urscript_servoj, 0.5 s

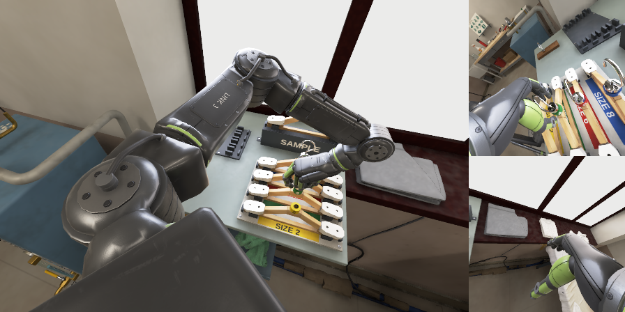R joints 94 27 -65 87 -119 96 -128, 578 -113 400, 0 0 -100, 100 0 0, 96, tips 15 -12 123, 21 106 124, 4 106 125, -13 107 122, -28 104 102. L joints 93 30 -113 88 101 -105 -169, 433 232 137, 0 0 -100, 71 -70 0, 41, tips 15 -19 124, 24 -75 126, 6 -75 126, -10 -41 61, -22 -40 55. Torso joints 470. Base. Head 54 48. Camera 71 64 642, 39 54 -74, 81 -59 0
servoj([1.6435, 0.4745, -1.1297, 1.5254, -2.0856, 1.6831, -2.2351]) # right
rq_move(0) # right
set_thumb([0.015, -0.012, 0.123]) # right
set_index([0.021, 0.106, 0.124]) # right
set_middle([0.004, 0.106, 0.125]) # right
set_ring([-0.013, 0.107, 0.122]) # right
set_little([-0.028, 0.104, 0.102]) # right
servoj([1.6256, 0.5275, -1.9756, 1.5290, 1.7585, -1.8272, -2.9502]) # left
rq_move(146) # left
set_thumb([0.015, -0.019, 0.124]) # left
set_index([0.024, -0.075, 0.126]) # left
set_middle([0.006, -0.075, 0.126]) # left
set_ring([-0.010, -0.041, 0.061]) # left
set_little([-0.022, -0.040, 0.055]) # left
set_torso([0.470])
set_base([0.000, 0.000, 0.0000])
set_head([0.9438, 0.8335])

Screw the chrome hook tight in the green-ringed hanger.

servoj([1.6491, 0.4724, -1.1280, 1.5209, -2.0828, 1.6872, -2.2376]) # right
servoj([1.5906, 0.6144, -1.8975, 1.3437, 2.0889, -1.7455, -2.4057]) # left
set_thumb([0.015, -0.018, 0.124]) # left
set_middle([0.006, -0.074, 0.126]) # left
set_ring([-0.010, -0.041, 0.065]) # left
set_little([-0.022, -0.039, 0.058]) # left
set_torso([0.467])
set_base([0.000, 0.000, 0.0002])
